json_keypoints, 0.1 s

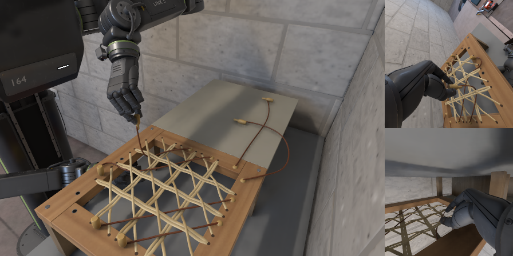R 430 -29 838, 80 -15 59, 46 78 -43, 6, tips 13 26 105, 13 53 106, 5 36 62, -8 34 55, -18 33 50. L 427 -4 1001, 37 14 -92, -30 95 3, 3, tips 12 -28 104, 13 -50 106, 6 -38 53, -8 -36 47, -18 -35 43. Base. Camera 731 -315 1261, -39 73 -56, 87 49 3
{"right": {"points": [334.1, -12.0, 767.9, 423.5, -39.7, 844.2, 435.7, -19.2, 832.8], "thumb": [12.7, 25.8, 105.1], "index": [13.0, 53.4, 105.7], "middle": [4.8, 36.3, 61.9], "ring": [-8.0, 33.8, 54.9], "little": [-18.3, 33.2, 49.7]}, "left": {"points": [383.0, -20.9, 1110.9, 423.5, 7.1, 1000.8, 430.4, -14.9, 1000.2], "thumb": [11.9, -28.1, 104.4], "index": [13.1, -49.5, 105.9], "middle": [5.8, -37.9, 52.9], "ring": [-8.3, -35.7, 47.2], "little": [-18.0, -35.3, 42.7]}, "base": [0.0, 0.0, 0.000]}

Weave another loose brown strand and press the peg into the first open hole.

{"right": {"points": [334.0, -12.1, 768.0, 423.4, -39.8, 844.3, 435.5, -19.3, 832.9], "thumb": [12.8, 25.6, 105.1], "index": [12.9, 53.3, 105.7], "middle": [4.7, 36.4, 62.0], "ring": [-8.0, 33.8, 55.1], "little": [-18.2, 33.2, 49.7]}, "left": {"points": [342.0, -27.8, 1081.4, 383.0, -1.0, 971.4, 388.9, -20.1, 970.7], "thumb": [14.8, -38.1, 101.4], "index": [15.1, -39.3, 102.0], "ring": [-8.5, -35.6, 46.9], "little": [-17.2, -34.5, 43.2]}}
